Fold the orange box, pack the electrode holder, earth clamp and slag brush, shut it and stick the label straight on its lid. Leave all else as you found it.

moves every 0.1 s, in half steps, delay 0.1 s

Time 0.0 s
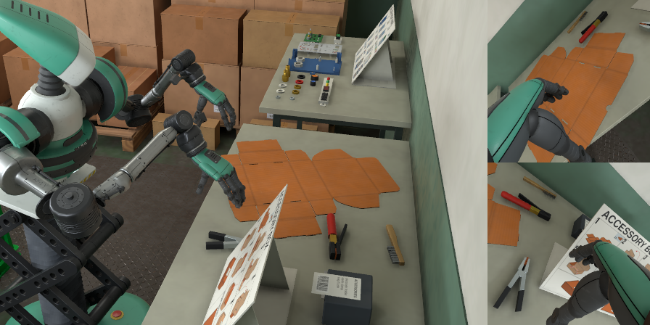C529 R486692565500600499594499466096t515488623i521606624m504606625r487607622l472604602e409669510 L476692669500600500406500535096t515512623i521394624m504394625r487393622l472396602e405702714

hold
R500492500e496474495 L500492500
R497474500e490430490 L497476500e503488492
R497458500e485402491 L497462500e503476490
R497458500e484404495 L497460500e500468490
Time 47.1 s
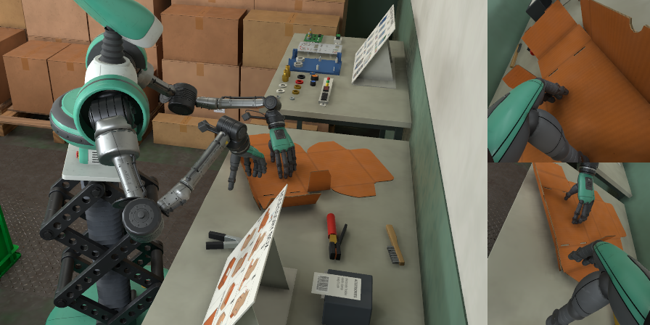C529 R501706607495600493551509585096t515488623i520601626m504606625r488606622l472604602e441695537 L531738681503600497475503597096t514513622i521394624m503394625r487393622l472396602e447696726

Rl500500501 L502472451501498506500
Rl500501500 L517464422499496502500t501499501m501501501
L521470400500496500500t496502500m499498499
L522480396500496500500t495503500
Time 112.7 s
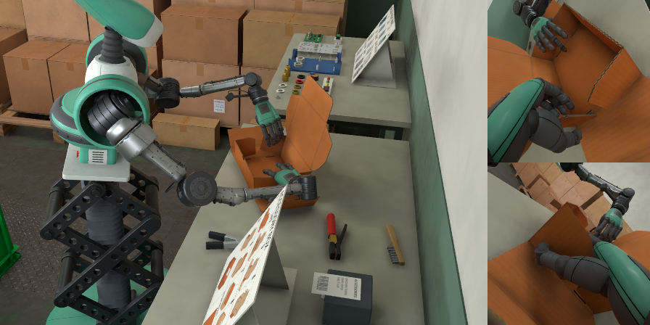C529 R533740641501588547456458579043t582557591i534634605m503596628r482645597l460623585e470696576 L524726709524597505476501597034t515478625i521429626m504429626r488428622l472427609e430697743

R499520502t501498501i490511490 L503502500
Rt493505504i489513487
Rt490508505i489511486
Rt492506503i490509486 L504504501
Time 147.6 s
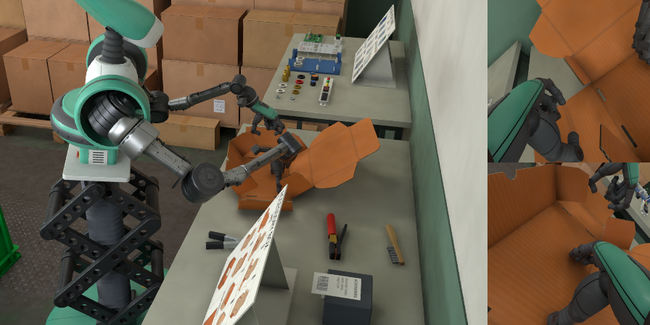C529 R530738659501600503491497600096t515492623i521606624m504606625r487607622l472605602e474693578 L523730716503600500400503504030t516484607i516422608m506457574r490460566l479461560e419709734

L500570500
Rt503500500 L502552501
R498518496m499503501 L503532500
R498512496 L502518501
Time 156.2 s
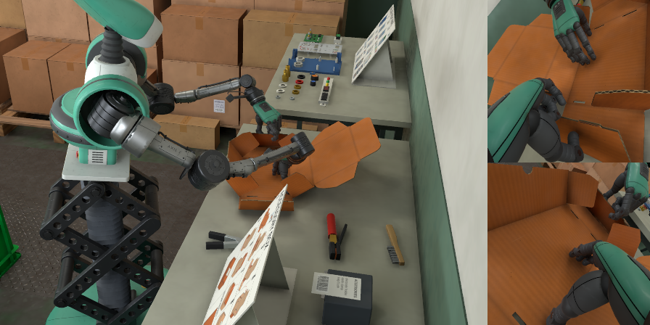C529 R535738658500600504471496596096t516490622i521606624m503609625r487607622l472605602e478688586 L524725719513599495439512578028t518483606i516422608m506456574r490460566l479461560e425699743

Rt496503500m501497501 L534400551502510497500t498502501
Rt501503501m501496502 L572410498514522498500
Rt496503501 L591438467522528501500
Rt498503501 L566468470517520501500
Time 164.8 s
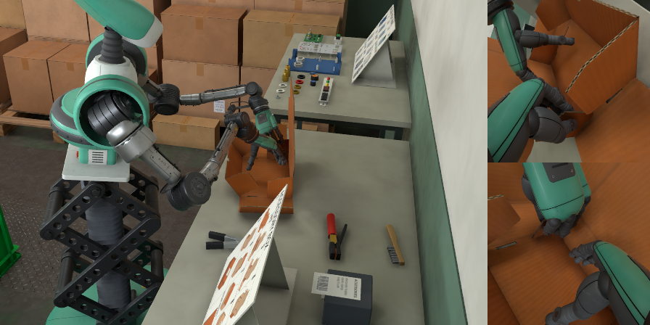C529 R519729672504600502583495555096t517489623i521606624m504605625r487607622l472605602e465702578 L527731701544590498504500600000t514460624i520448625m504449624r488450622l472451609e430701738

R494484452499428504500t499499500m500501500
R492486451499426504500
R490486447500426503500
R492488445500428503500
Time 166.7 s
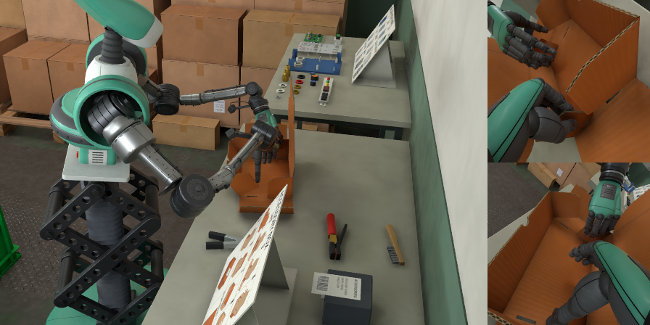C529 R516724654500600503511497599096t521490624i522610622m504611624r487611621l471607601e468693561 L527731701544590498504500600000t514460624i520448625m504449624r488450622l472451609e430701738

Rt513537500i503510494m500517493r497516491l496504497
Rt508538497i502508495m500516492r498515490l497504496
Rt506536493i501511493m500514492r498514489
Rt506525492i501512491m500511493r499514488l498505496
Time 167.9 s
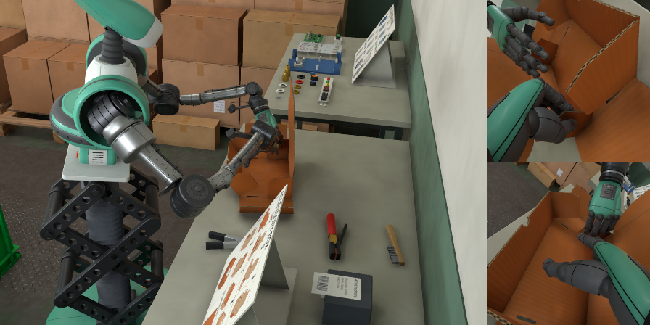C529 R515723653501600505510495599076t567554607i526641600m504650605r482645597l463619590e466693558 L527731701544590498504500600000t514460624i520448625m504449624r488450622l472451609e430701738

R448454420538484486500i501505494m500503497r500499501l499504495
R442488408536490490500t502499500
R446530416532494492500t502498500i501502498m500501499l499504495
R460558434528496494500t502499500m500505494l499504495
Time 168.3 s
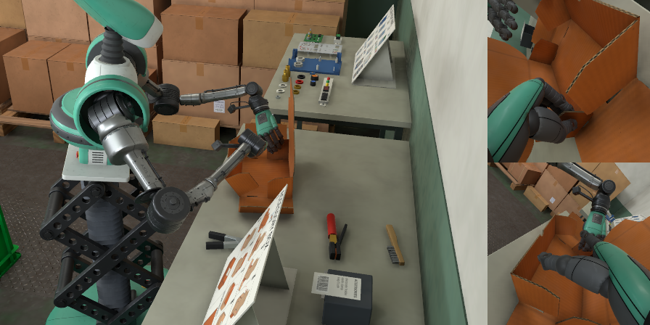C529 R504716637510595530500470595080t572553605i527646594m504651605r482645597l462621587e446689535 L527731701544590498504500600000t514460624i520448625m504449624r488450622l472451609e430701737

R481578463519498495500i500499502m500505494
R501586488511498496500i499498502m500502497l499503496
R510578503t501500499m500499500l499501499
R518562503i500501498m500498502
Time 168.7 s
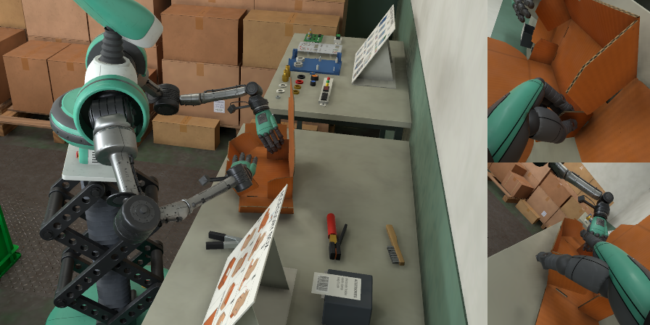C529 R501731631514590542496458591082t574552605i527643598m504656600r482645597l462625583e437693534 L527731701544590498504500600000t514460624i520448625m504449624r488450622l472451609e430701738

R527536501500500500500t501500499i501504495m500498502
R540516501t500501499i501505494
R546510500t500502499i501505494l500499501
R547512501i501504494
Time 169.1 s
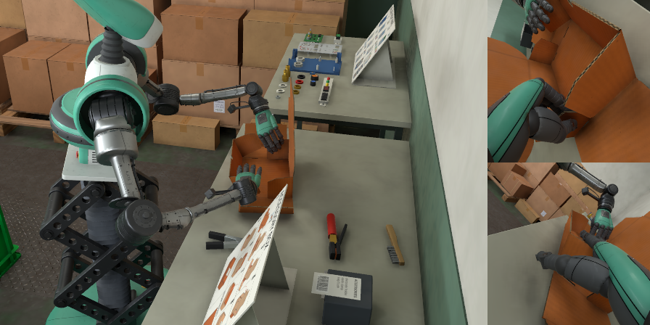C529 R506737631514589543496457590082t575553603i527646593m504653602r482645597l461625583e440697538 L527731701544590498504500600000t514460624i520448625m504449624r488450622l472451609e430701737

R546514503t500502499i501504494l501499501
R546516503i501504493
R543518503t500501499
R540520503499500502500t500501499i499500500
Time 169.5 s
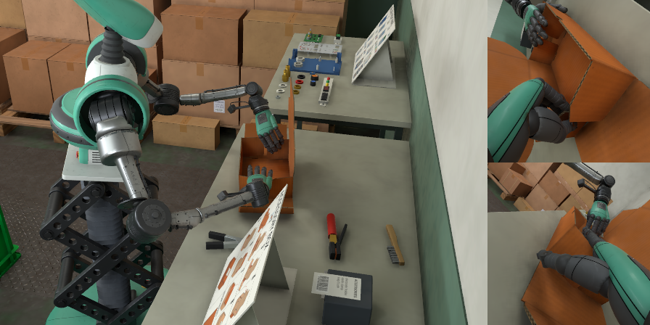C529 R515739631514589543496458590082t575555602i528651587m504653602r482645597l462624585e445699544 L527731701544590498504500600000t514460624i520448625m504449624r488450622l472451609e430701737

R528520504498500509500t501501499i499498503
R514522505499500514500i498496506
R505522509498496516500t501500499i499494508l499499501
R502522514497492513500i500496505l497497503
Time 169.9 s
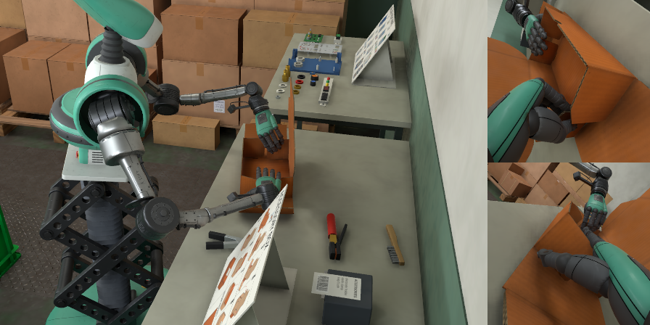C529 R519741632508590543498457590080t575556601i526647592m504653602r482645597l463625582e449700548 L527731701544590498504500600000t514460624i520448625m504449624r488450622l472451609e431701737

R503522520497486508500t501500499i502500499l495494507
R503522522498482503500i503504494l494491510
R502522517495486504500i503505494l495491509
Rt501501499i503504494l499491509
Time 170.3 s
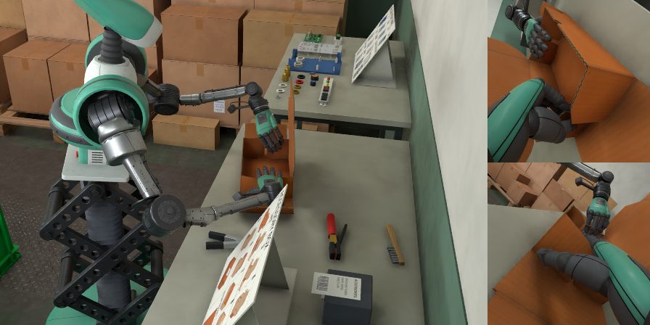C529 R520741635504589545489456589078t576556600i527644596m504653602r482645597l457622586e453701552 L527731701544590498504500600000t514460624i520448625m504449624r488450622l472451609e431701737

R499524502495498506500i502504494l502499501
R499522502i500503495l506504496
Rt501501499i497499501l509506494
Rt501500499i495495506l509506493
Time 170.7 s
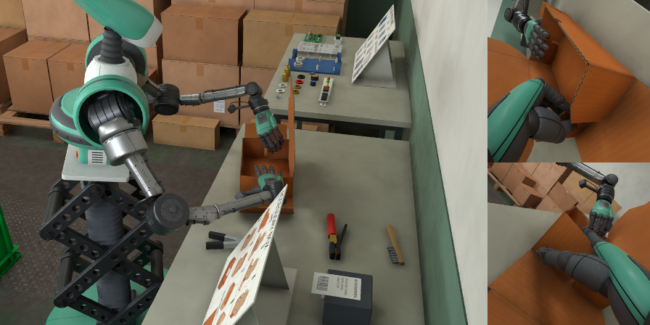C529 R520741636503590544488457589080t577556599i529650588m504653602r482645597l460621587e453701553 L527731701544590498504500600000t514460624i520448625m504449624r488450622l472451609e430701737

Rt501500499i495489513l506505493
Rt501500499i497490512l500503496
Ri500492509l493498503 Lt505467483i499520491m501509496r500505498l501501500
R499518504497498500500i504495506l492495507 L504524505t502484493i500509496m500504498r500502499l500501500
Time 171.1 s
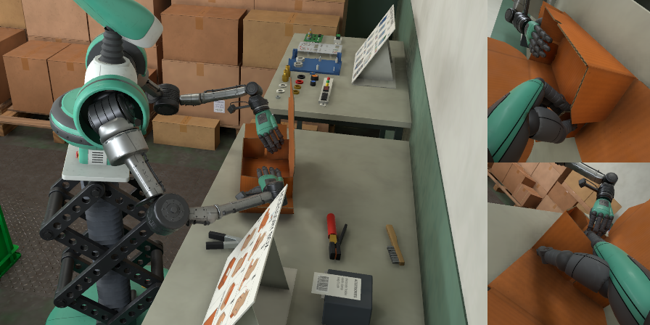C529 R520741635502590544489457589075t579557598i523640600m504653602r482645597l466628578e453701553 L527731701544590498504500600000t514460624i520448625m504449624r488450622l472451609e430701737

R500518503497498498500t501501499i507499502l493493509 L502518504500500503500t500501500i499500500m499500500r501500500l500499500
R503518502496500495500i509503497l495489511 L503510502i499499500m500499500r500499500l500498500
R504518501495500494500i508508490l496490510 L504500501500500500500t500501500i500498500m500498500r500498500
R501518498496500495500t501500499i504507491l498495504 L506468499t501501500i500498500m500498500r500497500l500497500
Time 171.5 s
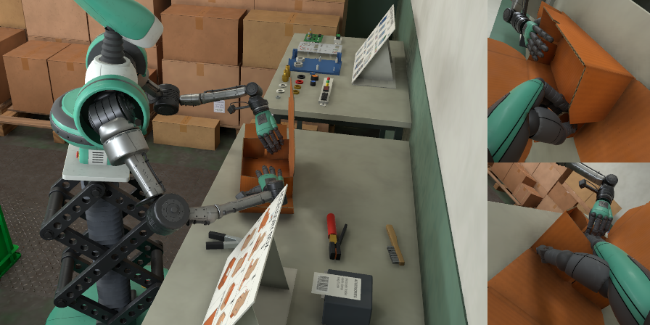C529 R521741636506590544487457590074t580558597i531640601m504653602r482645597l457620588e453701552 L527732701544590498504500600001t514463624i520447626m503448625r488449622l472449609e430701738

Rt501500499i498506492l503501499 L503438500t500503500i500496500m500496500r501496500l500496500
Rt501500499i491504494l507505495 L502420504499496502500t501510500i500490500m500490500r500489500l499487500
Rt501500499i488501498l510508492 L500416510496490505500t501514500i501485500m501486500r500485500l500484500
Ri487495505l509509489 L498436532490474513500t501510500m500487500r500489499l500487500
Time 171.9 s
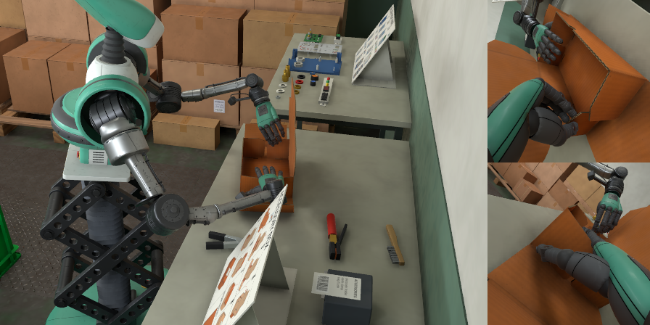C529 R521741636508590543486458590078t581558596i527648590m504653602r482645597l461621587e453701552 L527719701544590499503500600013t514468624i520440626m503441625r488441622l472441609e433698740

Rt501501499i491490511l505508489 L496462558486452522500m500492501r499491500l500491500
Ri500492510l499504494 L494486574482440527500l500495500
Ri510495507l492497504 L493494578481436528500
Rt501500499i512495507l492495508 L493498578481434531500r500499500
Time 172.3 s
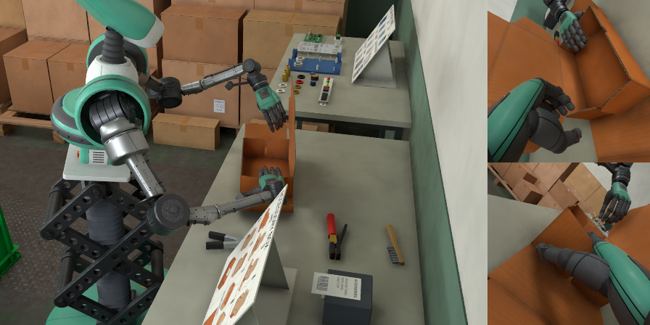C529 R521742636507590543486458590074t582558595i518641598m504653602r482645597l465630576e453701552 L526712713530595501469508595031t515476624i521430626m504430625r487430622l472429609e429696744

Ri512495506l492494508 L492498579481434531500
Ri512498502l494492509 L492498579482434529500l500499500
Rt500500499i509504495l497489511 L493498581482434529500
Ri502508490l500493508 L494504576482436527500
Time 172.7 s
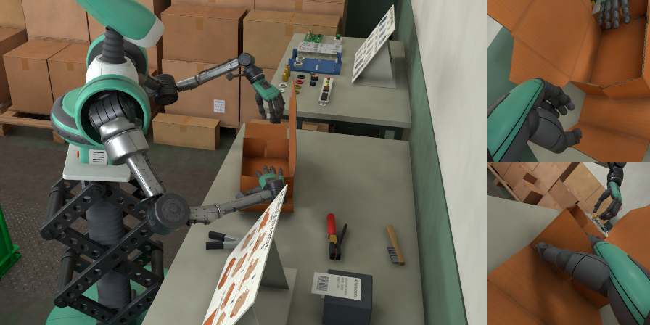C529 R521741636508590543486458590072t583558594i534638602m504653602r482645597l455622586e453701552 L523711730509600497428509568031t515476624i521430626m504430626r487429622l472428609e426695748

Ri491506494l505499502 L493516571483436525500
Ri488506493l509505495 L494538551488444519500
Rt498500502i488505493l511506494 L495560526494458511500
Rt496499503i488504492l509506494 L497574508499468504500
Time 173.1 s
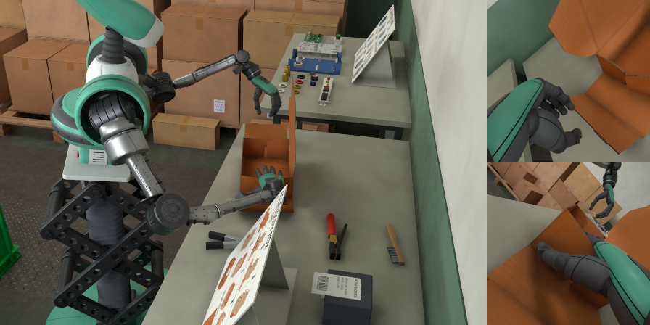C529 R521741636508590543486458590076t582559593i526646594m504653602r482645597l462620589e453701552 L521716742497599487405501532031t515476624i521430626m504430626r488429622l472427609e421696749

R496516499t495499505i493504493l505505494 L497574500502474501500
Rt494499504i502504493l497504495 L498552499500482500500
Rt495500503i513504494l490502496 L500524497
Rt496499503i513503495l489502495
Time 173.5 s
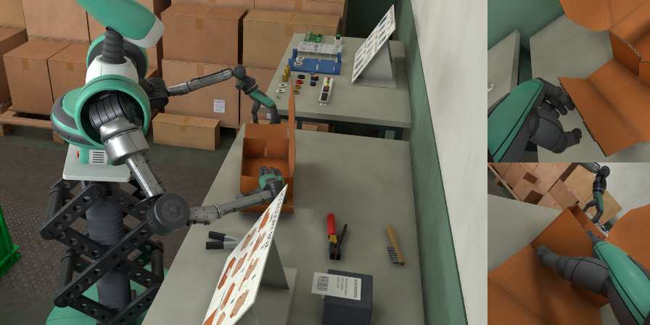C529 R521741636508590543486458590079t576557598i520649589m504653602r482645597l466627581e453701552 L521728742498599486401500516031t515476624i521430626m504430626r488429622l472427609e417700747

Rt497500502i513502496l489501496
Ri512499500l490501496
Rt501499500i507497504l493501496
Rt504495500i499493510l500501498 L500500500
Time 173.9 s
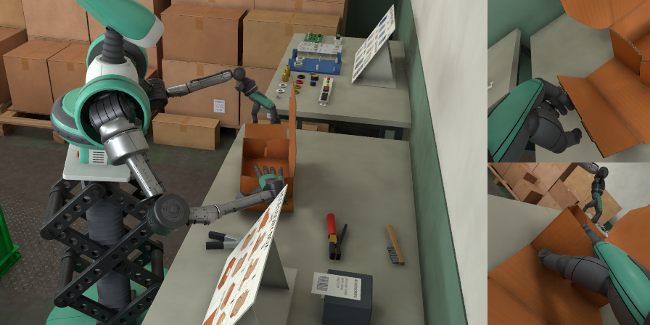C529 R521741636508590543486458590080t573557601i536651586m504653602r482645597l452628577e453701552 L521728742498599486401500516031t515476624i521430626m504430626r488429622l472427609e417700747

Rt507488501i488491514l510500503 L498500499
Rt504495500i486490513l513496509
Rt505493500i487489512l514494511
Rt506488500i488495504l512493510
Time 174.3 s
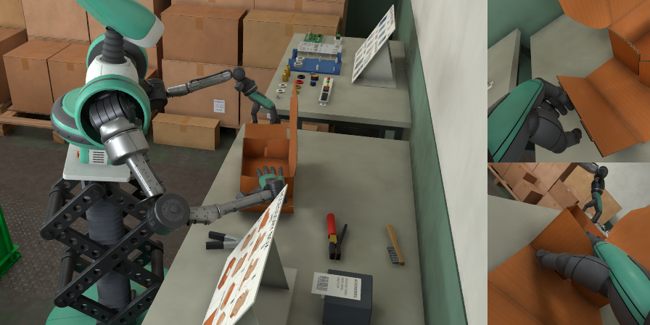C529 R521741636507590543486458590080t577552601i524641600m504653602r482645597l461627580e453701553 L520728742498599486401500516031t515476624i521430626m504430626r488429622l472427609e417700747

Ri494500498l508493508
Rt506487500i503505494l498497503
Rt505487500i513506493l490502496
Rt505487501i513509489l491503496
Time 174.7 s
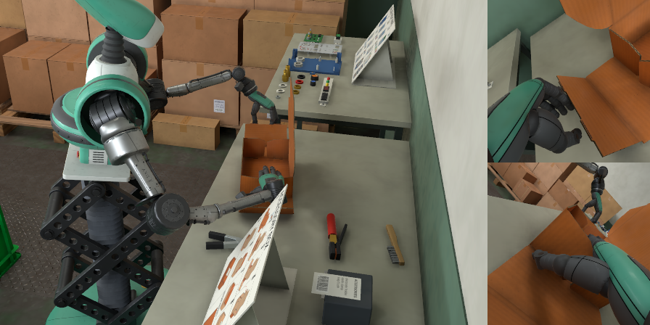C529 R521741636508590543486458590084t581548599i519640600m504653602r482645597l468620589e453701553 L520728742498599486401500516031t515476624i521430626m504430626r488429622l472427609e417700747

Rt504488501i513508488l490502495
hold
hold
hold
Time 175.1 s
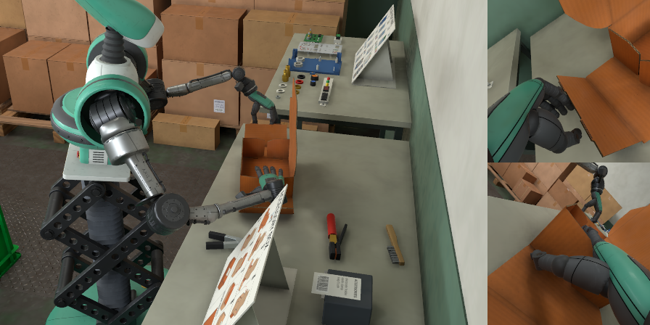C529 R521741636507590543487458590090t582546598i534649587m504653602r482645597l456623583e453701553 L520728742498599486401500516031t515476624i521430626m504430626r488429622l472427609e417700747

R500514497500498497500 L503496480502498501500
L502494461503496500500
R502514497499498494500 L503506454503494500500
R505514496499498494500e501498498 L502524461503494500500
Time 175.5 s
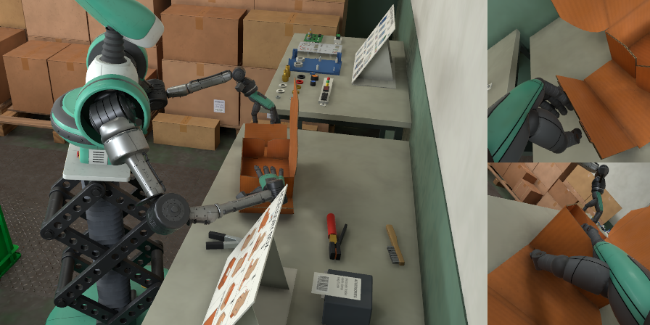C529 R522741636508590543486458590090t583546598i535649586m504653602r482645597l455623582e453701553 L520727737499599487401500514031t515476624i521430626m504430626r488429622l472427609e416701746

R507514498500498493500 L503542477504496501500
R507514498i492497506l505499504 L501550488504498501500
R504514498499500494500i487497506l510498505 L501536496
R502514497i487497506l511498505 Li501500499
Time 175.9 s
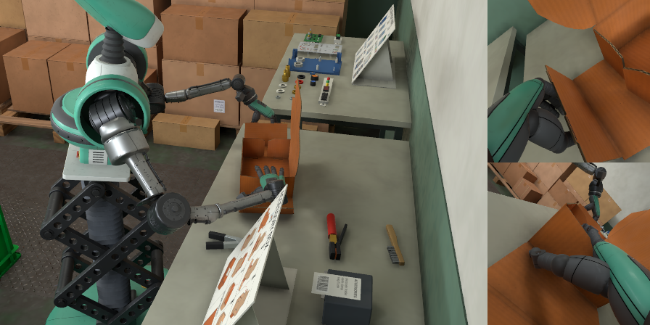C529 R523741636510589544485458589090t586546595i531648589m504653602r482645597l458624583e454701553 L520736733498599489401500512031t515476624i521430626m504430626r488429622l472427609e415704743

Ri487496505l509496505
Ri494496506
Ri502496506l497499500
Ri512494507l489502496 L502504494
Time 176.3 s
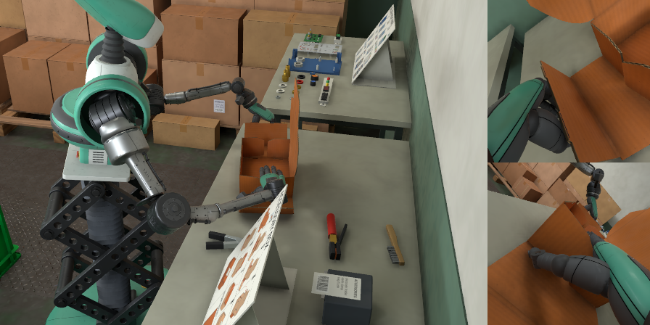C529 R523741636511590543485458590088t586545595i518644596m504653602r482645597l468620589e453701552 L520736733499599489401500512031t515476624i522430625m504430626r488429622l472427609e415704743

L501508486i499500500
L500508480498502499500i499500501
L501506478494504501500
L503498482490508503500
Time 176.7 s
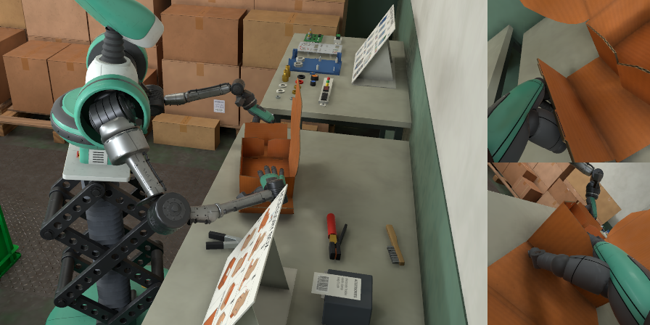C529 R523741636510590543485458590085t586546595i529639602m504653602r482645597l457623584e454701552 L520737730499599488401501512031t515476624i521430625m504430626r488429622l472427609e415705742

L504488488488510503500
L503478492488514503500
L503470492486520502500i501500500
L506464489485528503500
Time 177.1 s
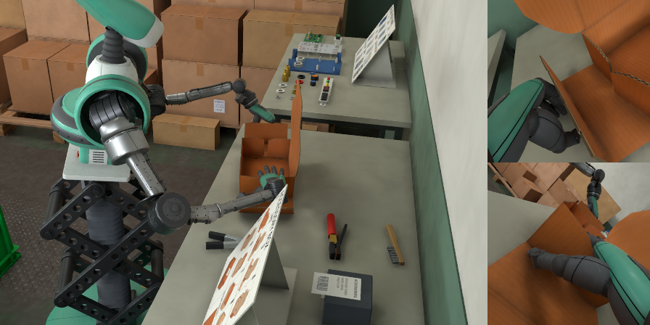C529 R523741636510590543485458590086t586545595i529639602m504653602r482645597l457623584e454701553 L520734728496598480402500520031t515476624i520430626m504430626r488429622l472427609e418703743

L509456482486538505500
L510454475491546505500
L509458469496552502500
L510464465502554497500i502498500
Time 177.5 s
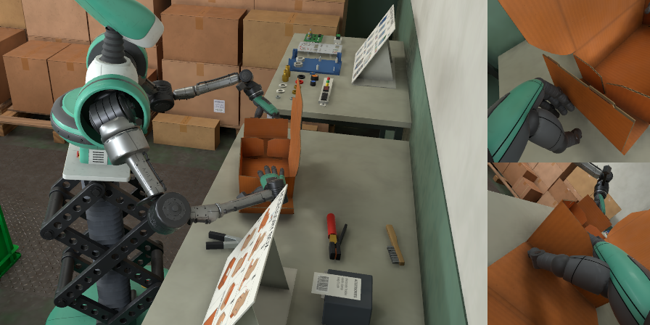C529 R523741636510590543485459590086t586545595i529639602m504653602r482645597l457623584e454700553 L521725725487596475411500546030t515476624i520432625m504430626r488429622l472427609e428698743

L511468463509554492500
L509474462513552490500
L508478460513552487500i501498500
L509480456512552484500i500497500
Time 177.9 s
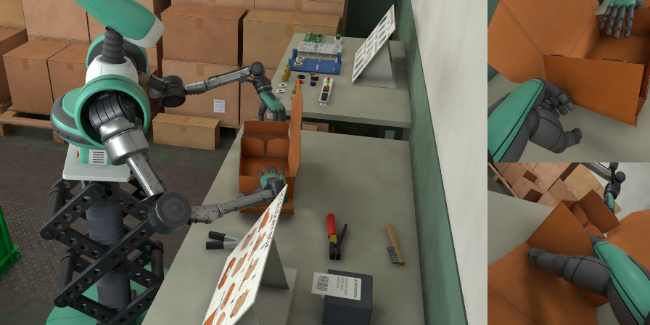C529 R523741636510590543485458590086t586545595i529639602m504653602r482645597l457623584e454700552 L523719718485598487434500575031t515476624i522431625m504430626r488429622l472427609e437693741

L509478456511554483500
L510478455509554482500i500497501
L508482453508552483500i500497501
L507496452506552479500
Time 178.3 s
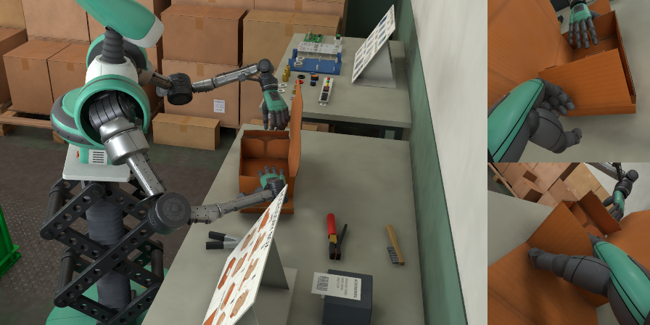C529 R523741636510590543485458590086t586545595i529639602m504653602r482645597l457623584e454700553 L525715709496600498467500594031t515476624i521431625m504430626r488429622l472427609e444690737

L505514454505552471500
L504522465502540471500
L503516482501520483500i500495501
hold
